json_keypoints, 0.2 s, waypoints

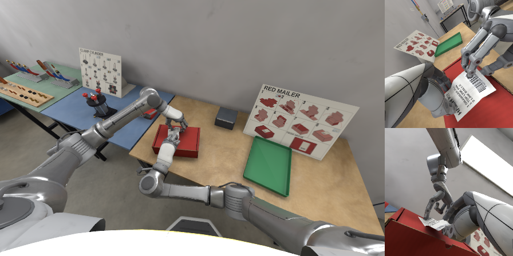R 503 141 112, 83 -18 -53, 49 -20 85, 13, tips 16 34 134, 26 63 135, 7 64 135, -11 45 64. L 589 144 96, 0 -1 -100, 0 100 -1, 39, tips 14 -23 134, 25 -78 135, 7 -78 135, -11 -43 71. Base. Head 6 50. Camera 129 10 671, 64 7 -77, 11 -99 0
{"right": {"points": [403.0, 163.5, 175.0, 494.5, 144.7, 97.8, 510.8, 138.2, 125.8], "thumb": [15.9, 34.2, 133.8], "index": [25.9, 63.1, 135.2], "middle": [7.0, 63.7, 134.6], "ring": [-10.9, 44.7, 64.3]}, "left": {"points": [588.7, 145.6, 216.3, 589.3, 173.6, 96.0, 589.3, 114.9, 96.6], "thumb": [14.1, -23.4, 134.2], "index": [25.2, -78.1, 135.0], "middle": [6.7, -78.5, 135.3], "ring": [-10.5, -43.4, 71.0]}, "base": [0.0, 0.0, 0.000], "head": [0.106, 0.871]}

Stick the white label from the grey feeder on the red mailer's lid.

{"right": {"points": [402.9, 164.1, 175.1, 490.8, 146.9, 91.8, 514.3, 137.6, 131.9], "thumb": [13.9, 24.2, 132.8], "index": [25.9, 68.1, 135.2], "middle": [7.0, 67.5, 134.7], "ring": [-10.9, 43.7, 70.3]}, "left": {"points": [589.3, 147.3, 210.9, 589.7, 176.8, 90.3, 589.5, 113.2, 91.5], "thumb": [13.1, -18.5, 135.2], "middle": [6.8, -78.4, 135.3], "ring": [-10.6, -43.4, 71.8]}}
